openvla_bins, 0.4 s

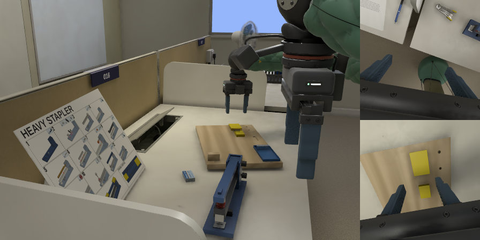R 232 -41 1442, -1 95 31, 99 -3 10, 62. L 166 44 492, 1 96 30, 16 -29 94, 110. Camera 500, 0 -95 -30

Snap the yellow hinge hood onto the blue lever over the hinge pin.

130 142 153 123 138 127 144 128 128 128 127 128 128 255
